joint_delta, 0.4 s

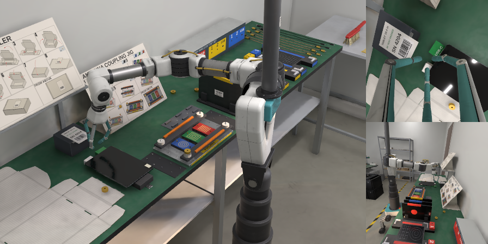R joints 86 12 -85 60 -112 83 64, 706 16 70, 25 -7 -96, -93 25 -26, 33, tips 0 -23 200, 20 11 199, -19 12 199. Torso joints 337. Base. Camera -358 1534 1368, 33 -77 -55, -92 -40 0

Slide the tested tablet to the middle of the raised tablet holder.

R493497496494491484499500t500501500i500500500m500500500 B500500500
